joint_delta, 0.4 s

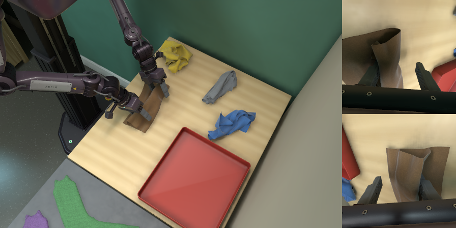R joints -6 20 -49 86 13 -39 -50, 395 -46 835, 52 17 -84, -85 0 -53, 65. L joints -17 12 -28 89 6 -36 -67, 396 90 834, 52 -17 -84, 85 -1 53, 63. Torso joints 947. Base. Camera 799 -510 1957, -24 42 -88, 85 53 2

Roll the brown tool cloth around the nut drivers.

R509487529491441465520501 L518489520489455454520501 B500500500
